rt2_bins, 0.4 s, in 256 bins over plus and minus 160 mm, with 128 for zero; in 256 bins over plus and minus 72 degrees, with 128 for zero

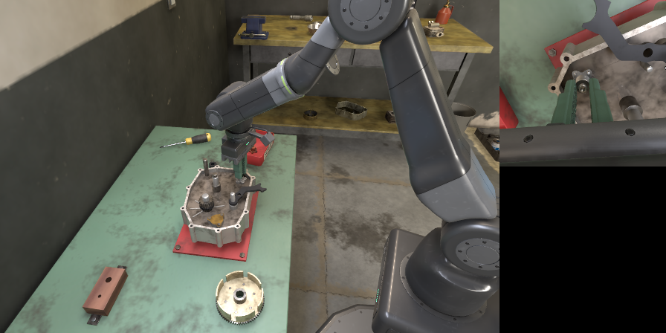R 590 -94 119, 0 0 -100, 3 100 0, 14. Camera 278 477 676, 34 -69 -64, -90 -43 -1

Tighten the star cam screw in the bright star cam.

0 128 128 129 128 128 209 222
